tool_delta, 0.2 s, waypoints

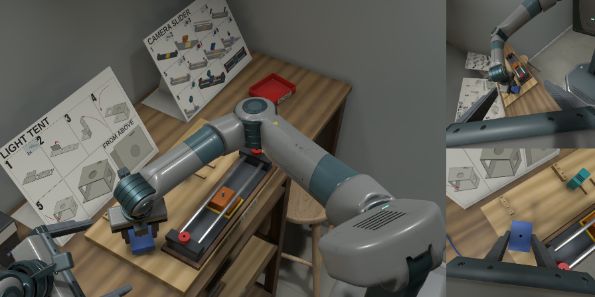R -203 1116 832, -8 95 30, 96 0 28, 57. L -212 830 568, 41 62 67, 55 41 -72, 128. Base. Camera 1983, 0 70 72, 100 0 0

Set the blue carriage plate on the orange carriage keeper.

R520522454504500488490 L500500500500500500500 B499500500
